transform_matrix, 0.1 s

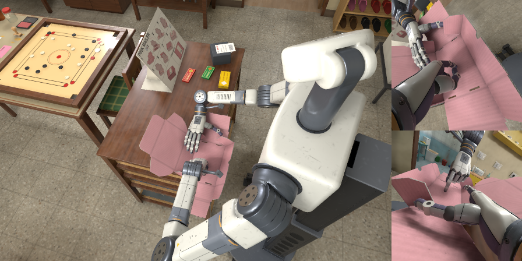R 443 -109 836, -27 29 -92, -11 94 33, 96, tips 106 14 81, 26 143 97, 4 153 102, -17 145 97, -39 123 85. L 355 51 842, -7 15 -99, -35 92 16, 0, tips 33 -78 95, 28 -110 122, 5 -40 64, -10 -37 59, -22 -38 54. Base. Camera 83 432 1965, 32 -44 -84, -86 -50 -7
right matrix: -0.957 -0.111 -0.269 0.443 -0.190 0.939 0.288 -0.109 0.221 0.326 -0.919 0.836; gripper: 0.096; thumb: 0.106 0.014 0.081; index: 0.026 0.143 0.097; middle: 0.004 0.153 0.102; ring: -0.017 0.145 0.097; little: -0.039 0.123 0.085
left matrix: -0.935 -0.349 -0.065 0.355 -0.355 0.923 0.149 0.051 0.008 0.163 -0.987 0.842; gripper: 0.000; thumb: 0.033 -0.078 0.095; index: 0.028 -0.110 0.122; middle: 0.005 -0.040 0.064; ring: -0.010 -0.037 0.059; little: -0.022 -0.038 0.054
base: 0.000 0.000 0.000

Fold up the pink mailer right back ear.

right matrix: -0.953 -0.106 -0.284 0.434 -0.190 0.939 0.286 -0.112 0.237 0.326 -0.915 0.833; thumb: 0.106 0.013 0.081; middle: 0.004 0.153 0.103; ring: -0.017 0.145 0.098; little: -0.038 0.124 0.084
left matrix: -0.934 -0.348 -0.079 0.355 -0.357 0.916 0.184 0.053 0.008 0.200 -0.980 0.834; thumb: 0.033 -0.078 0.094; middle: 0.005 -0.041 0.064
